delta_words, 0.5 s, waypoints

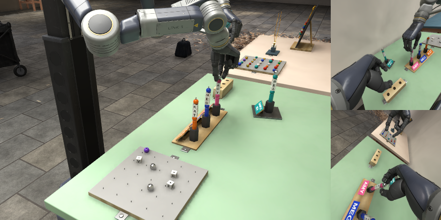R 183 341 897, 0 100 -1, 60 1 80, 20, tips 15 29 125, 23 64 125, 6 65 126, -10 40 66, -21 39 59. L 242 282 1130, -21 91 -36, -63 15 76, 18, tips 15 -23 124, 15 -71 126, 6 -43 74, -10 -40 66, -21 -39 59. Base. Camera 487, 0 47 88, 100 0 0

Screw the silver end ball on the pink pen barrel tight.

R right 1 up 2 away 1 tipaway 1 ccw 36 open 1t500500500i500499500m500500500r500500499l500500500 L away 1 close 1t500500500i500501499m500500500r500500500l500500500 B500500500
